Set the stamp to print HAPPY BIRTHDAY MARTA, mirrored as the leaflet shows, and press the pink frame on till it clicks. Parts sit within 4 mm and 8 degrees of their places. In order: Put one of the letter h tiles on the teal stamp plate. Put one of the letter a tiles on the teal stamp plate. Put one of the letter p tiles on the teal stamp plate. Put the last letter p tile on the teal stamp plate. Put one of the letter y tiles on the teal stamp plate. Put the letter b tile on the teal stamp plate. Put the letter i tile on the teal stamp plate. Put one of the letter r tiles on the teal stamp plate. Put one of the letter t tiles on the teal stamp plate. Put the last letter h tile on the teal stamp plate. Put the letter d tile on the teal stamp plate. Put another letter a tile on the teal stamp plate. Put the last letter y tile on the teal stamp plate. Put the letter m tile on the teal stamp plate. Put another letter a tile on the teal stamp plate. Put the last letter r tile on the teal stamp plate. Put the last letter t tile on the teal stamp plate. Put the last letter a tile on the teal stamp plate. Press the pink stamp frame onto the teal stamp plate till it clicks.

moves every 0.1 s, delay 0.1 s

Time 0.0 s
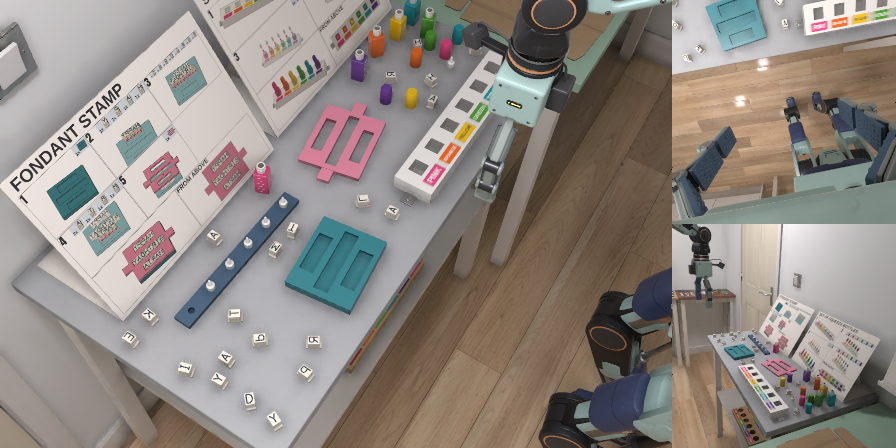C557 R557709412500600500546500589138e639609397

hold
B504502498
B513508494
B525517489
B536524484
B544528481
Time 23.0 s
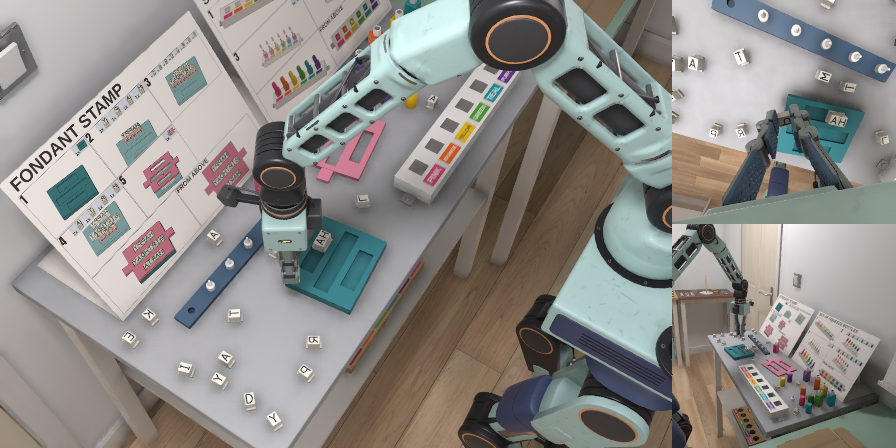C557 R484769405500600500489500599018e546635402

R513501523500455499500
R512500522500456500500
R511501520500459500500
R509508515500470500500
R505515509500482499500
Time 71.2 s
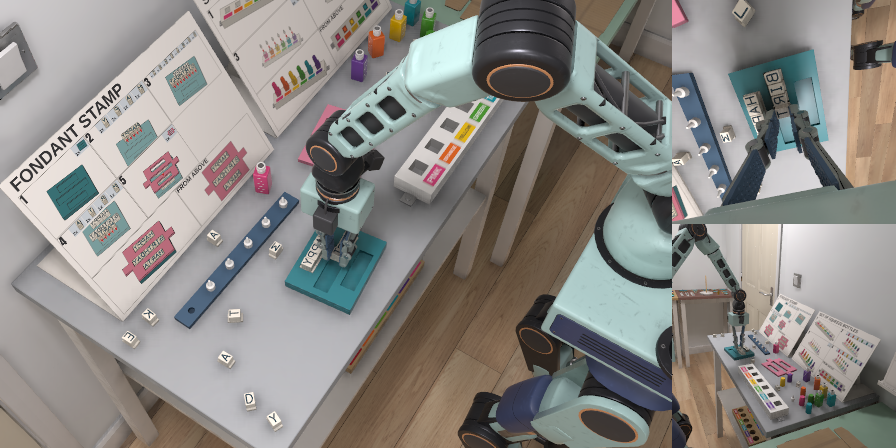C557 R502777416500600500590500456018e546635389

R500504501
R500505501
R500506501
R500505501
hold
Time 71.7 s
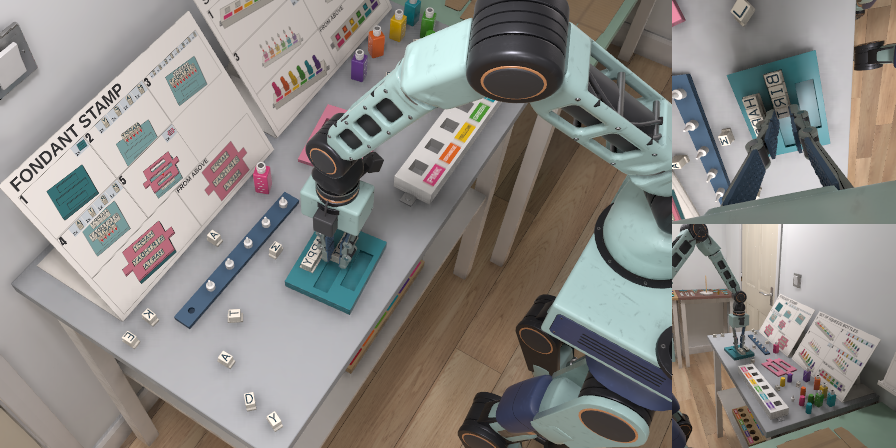C557 R502780416500600500590500456018e544636389

hold
R500502500500501500510
R500502500500501500508
hold
hold
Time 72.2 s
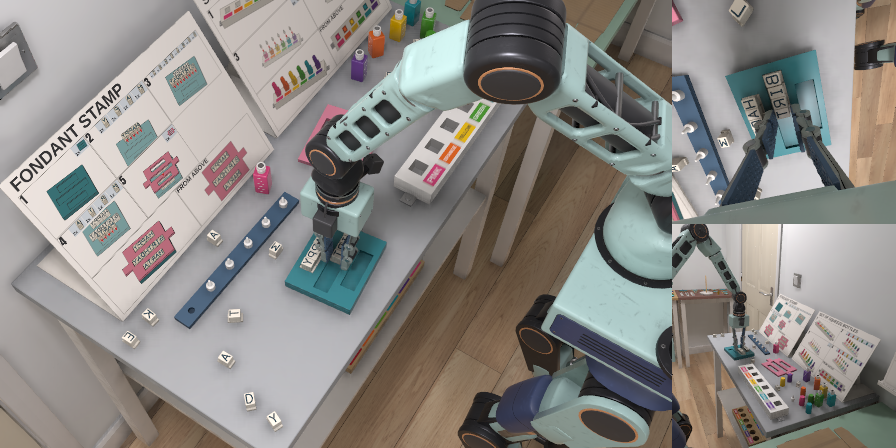C557 R502780416500600500590500455027e544637389

R501495501
R501486500
R502480506500496500497
R506479518500491500500
R510484532500485500500
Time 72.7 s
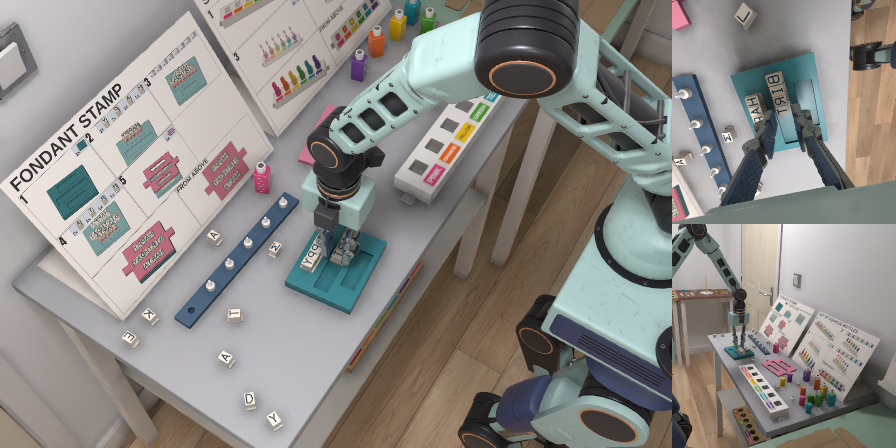C557 R502775417500600500591500458023e547633389

R513490544500479500500
R515495549500476500500
R515496552500475500500
R515496551501475500500
R515497551501475500500
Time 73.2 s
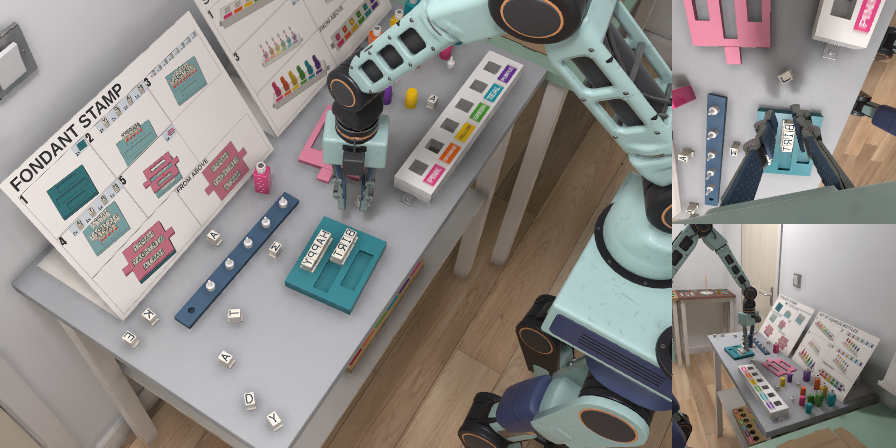C557 R509769440499600500600501495023e552630406

R516497550500475500500
R516497550500476500500
R516496550501476500500
R515496550501475500500
R516497551501475499500
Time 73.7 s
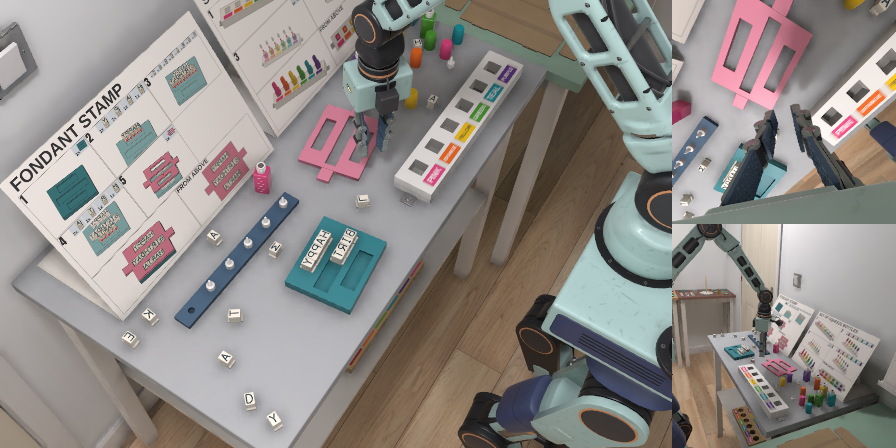C557 R518768467499600500591501541023e558631425

R516497550501475499500
R515497550500475500500
R516497550500476500500
R516496551501476500500
R515496550501475500500
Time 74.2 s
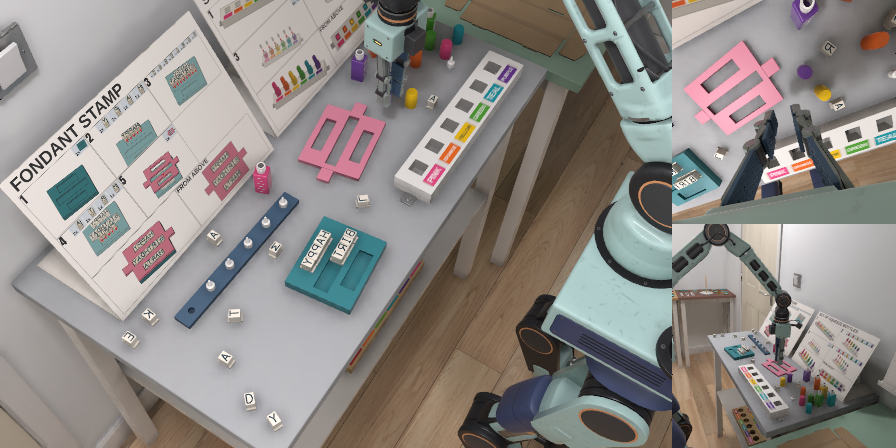C557 R527766495500600499562500578023e565636442

R515497549500475500500
R516497550500476500500
R516497550501475501500
R515497550501475501500
R514498547501477500500
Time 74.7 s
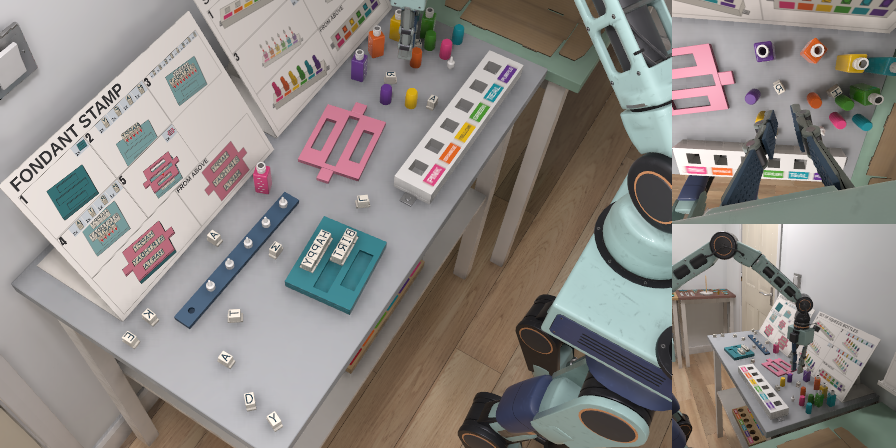C557 R536764523500600499520501598023e573646458

R513501541501480500500
R510504531501485500500
R505507518501491500500
R502507509501495500500
hold
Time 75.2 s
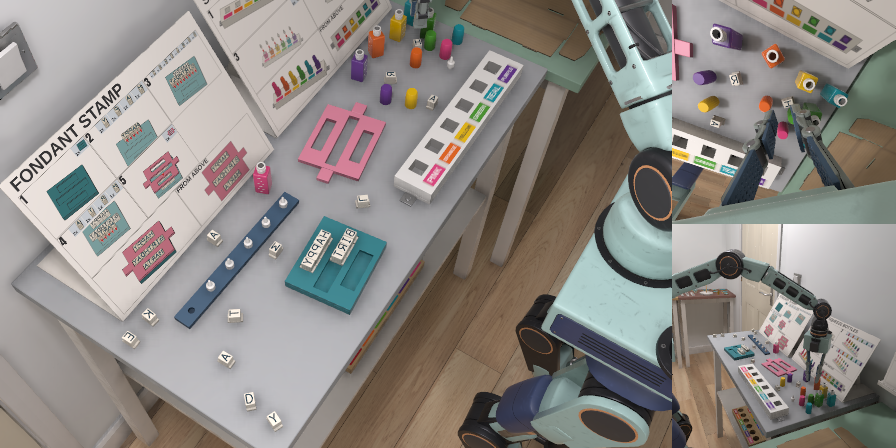C557 R542765542500600499487500599023e578660469

hold
hold
hold
hold
R499502501
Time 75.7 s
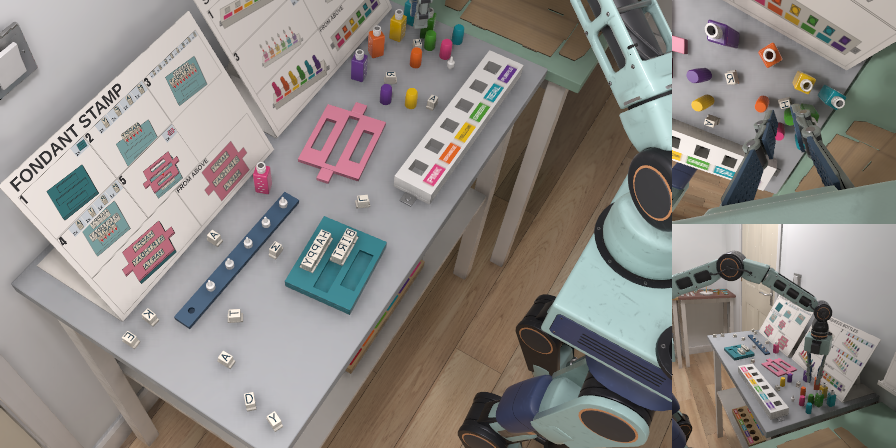C557 R542766543500600500485500599023e578661470

R498504501
R498513500
R499520500
R500525501
R500525501
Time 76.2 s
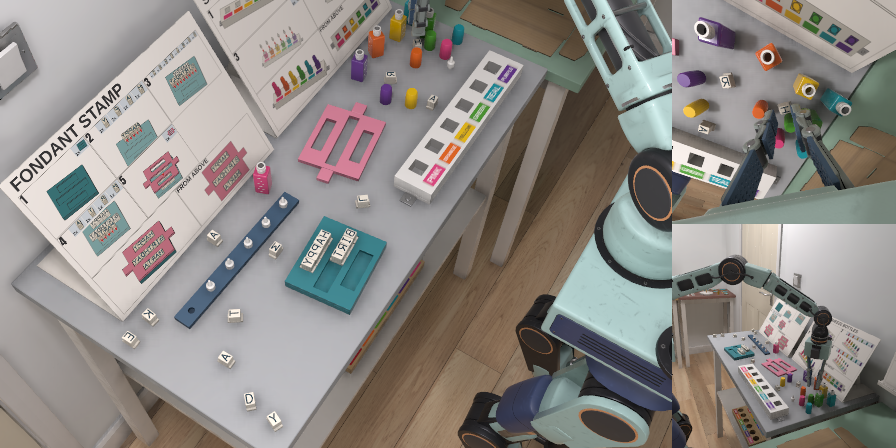C557 R541774543500600500485500599023e577666472

R500522500
R500517500
R500511500
R500506500
R500502500
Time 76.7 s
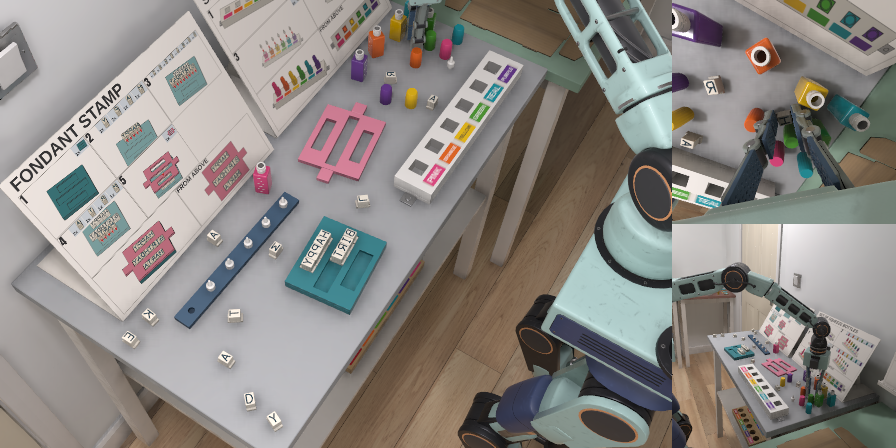C557 R541782543500600500485500599023e576670473

hold
R500500500500500500489
hold
hold
hold
hold
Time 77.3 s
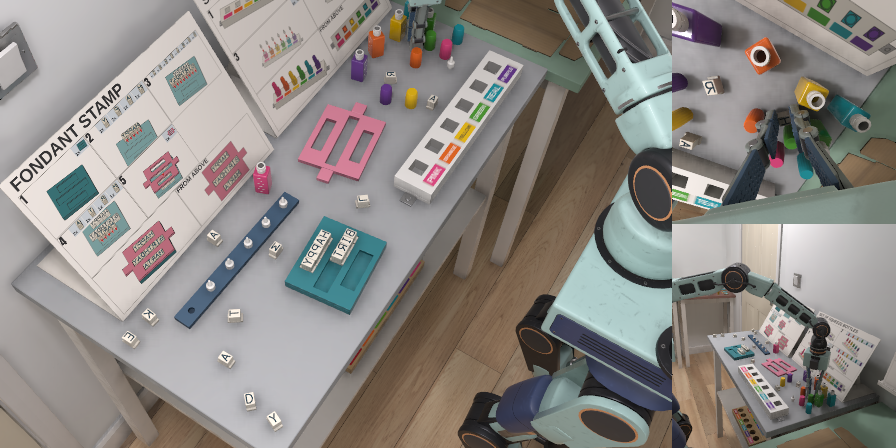C557 R541782543500600500485500599019e576671473

hold
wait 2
R500492500
R500482500
R500473500
R500470499
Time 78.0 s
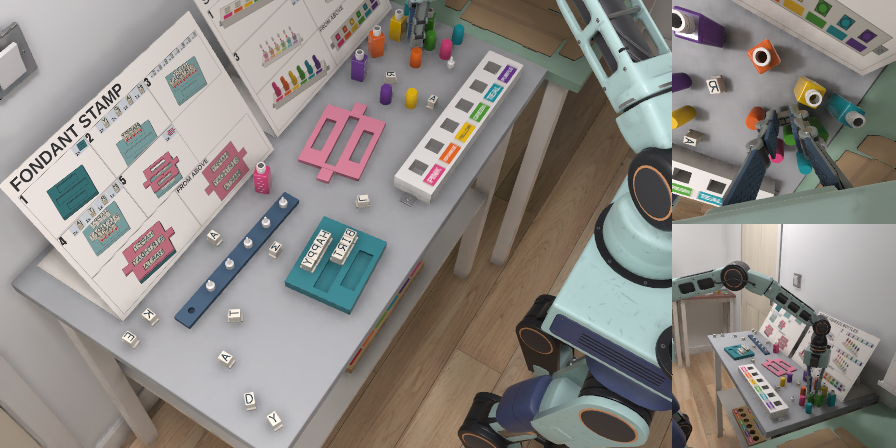C557 R541779543500600501485499599018e576668472

R500468500
R500468497
R497475487499497500500
R492484474499494500500
R487492461500492500500
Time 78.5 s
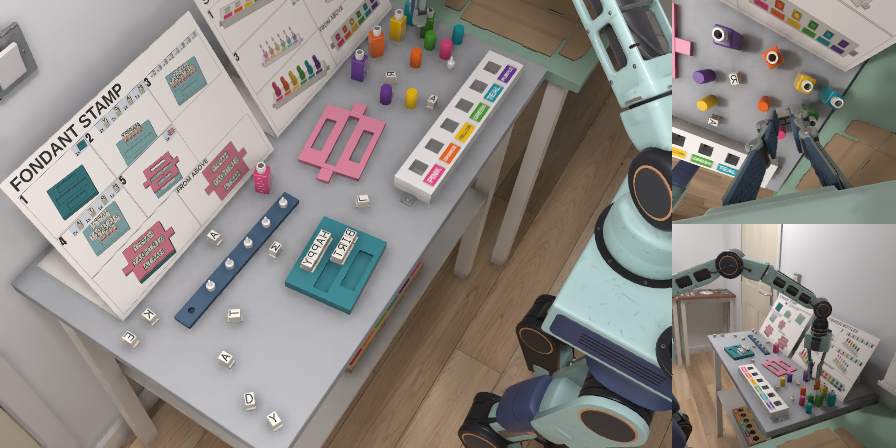C557 R541763541499600500484500599018e578658468

R485499453500490500500e493469475
R484503449499489499500e492474475
R484504449499489499500
R485503451499490500500
R485503449499490500500
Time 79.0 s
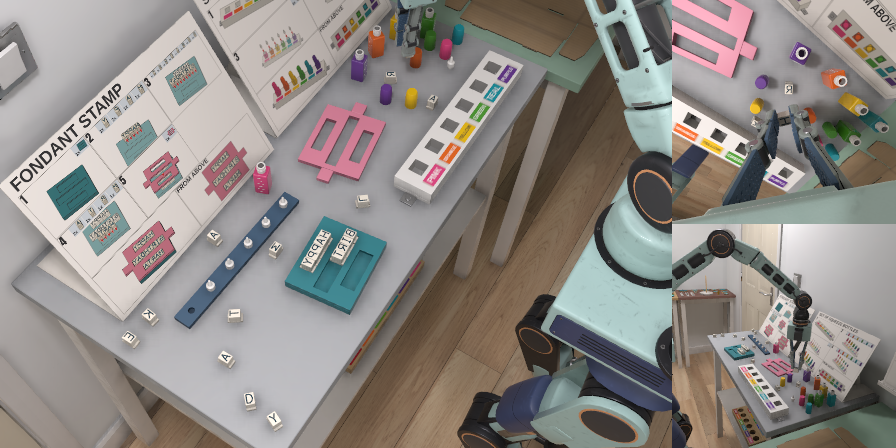C557 R532762513500600501464499593018e575640454

R484503449500489500500
R484503450500489500500
R484503449499489500500
R485503449499489499500
R484503449499490500500
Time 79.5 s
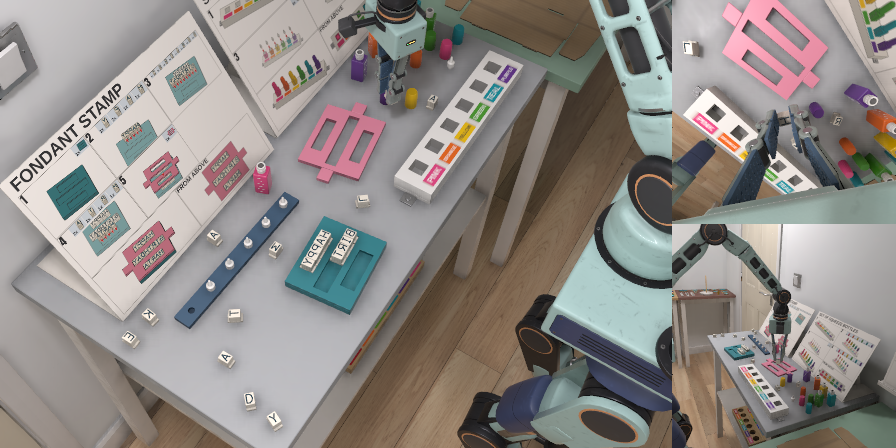C557 R524763488499600501448499585018e572633444

R484504449500490500500
R485504451500489500500
R484503451499489500500
R484503450499490500500
R484503450500489500500
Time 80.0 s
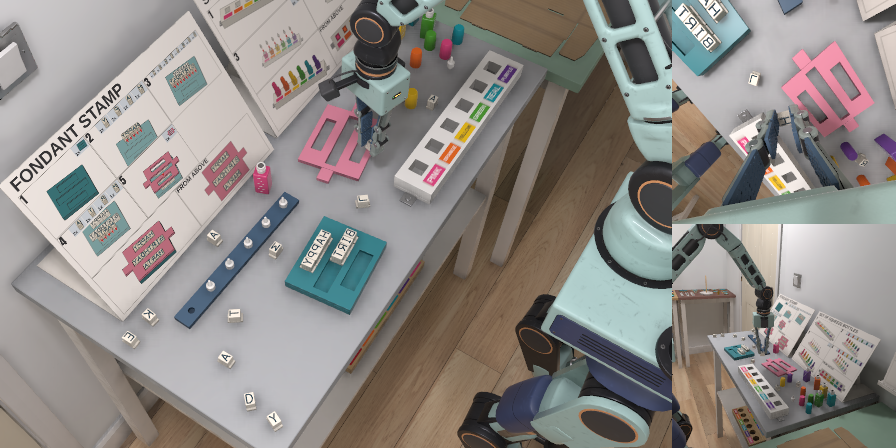C557 R515765461500600500432499573018e568629433

R484503450500489500500
R484503450499490500500
R485503450499490500500
R485503449499489500500
R484503449500489500500
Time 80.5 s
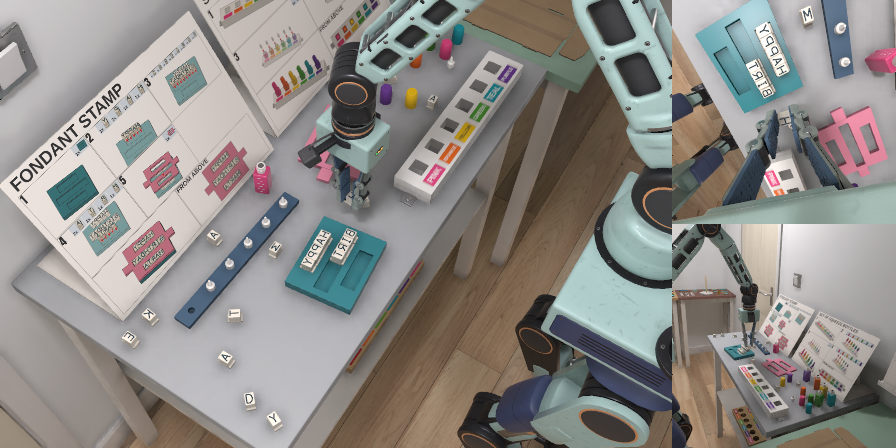C557 R507767433500600500419500558018e561628423

R485505454500490500500
R490510468500493500500
R494516481499496500500
R497517492
R499515498
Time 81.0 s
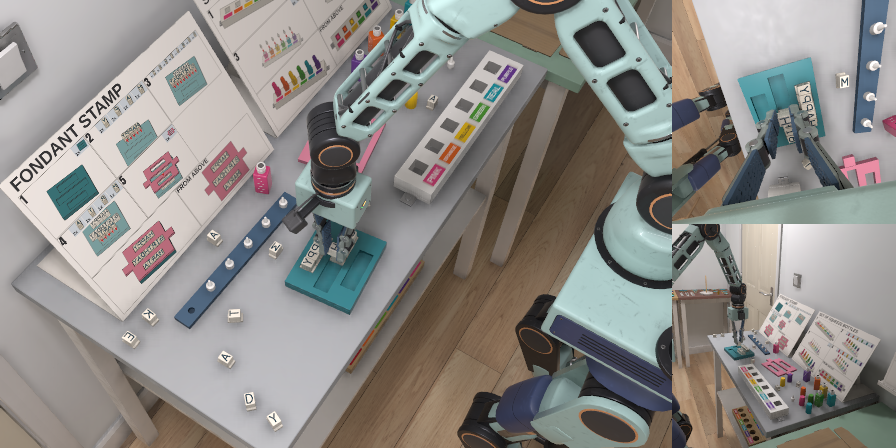C557 R500771413500600500411500545018e553631415

R500510501500500501500
R500506501
hold
R500501500
hold
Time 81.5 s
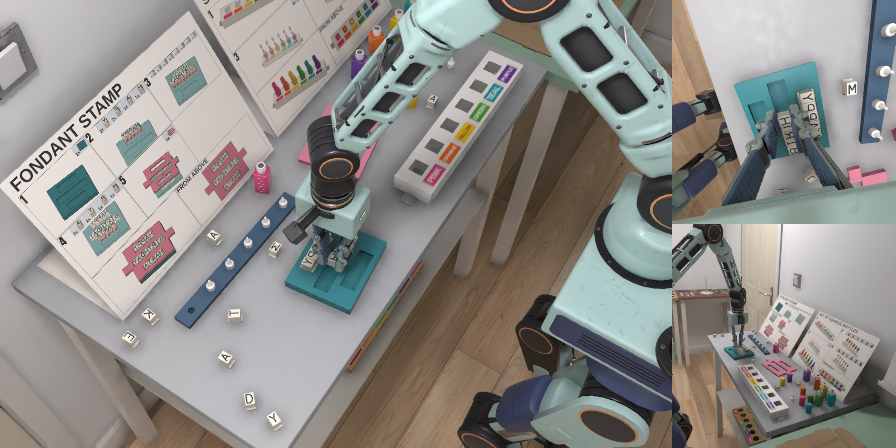C557 R500776412500600499410500544018e550634415

hold
R500501500
R500502499501500500500
R500503500
R500505500
R500506501
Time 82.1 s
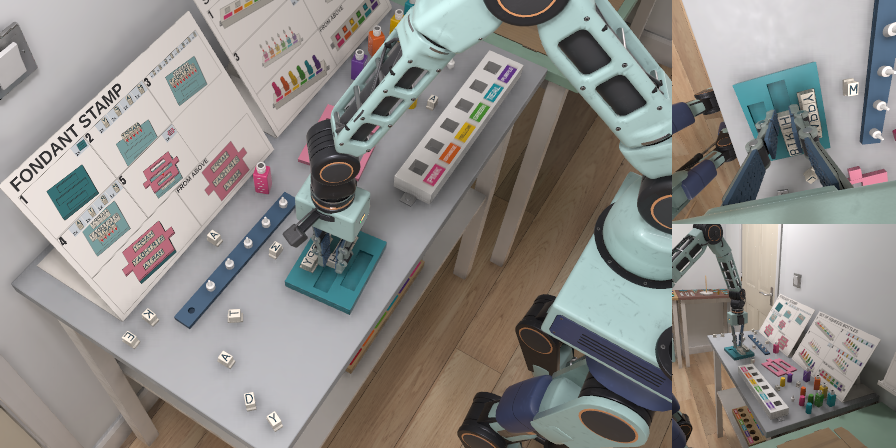C557 R500778412500600500410499544018e550634415

R501505501
R501503501
hold
hold
R501502500500500499510
R501502500500500500508
